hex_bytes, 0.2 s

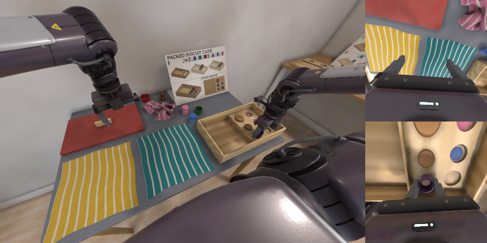R 373 483 359, 0 100 0, 87 0 50, 37. L -222 337 322, 0 100 0, 87 0 50, 110. Base. Head -30 48. Camera 534, 0 75 67, 100 0 0

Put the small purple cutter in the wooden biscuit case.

800800800800800800874800800800800800800000800800800800800
